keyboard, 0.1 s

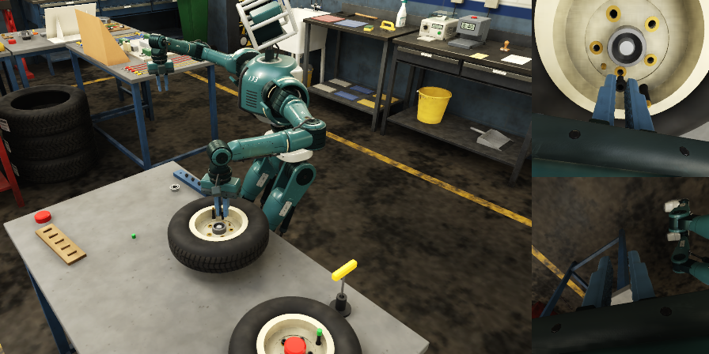R -463 679 1862, 0 100 -1, 94 0 35, 20. L -128 787 1062, 0 100 0, -97 0 26, 12. Base. Camera 922, 0 53 85, 100 -1 0

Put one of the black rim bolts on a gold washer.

L> f2 x12
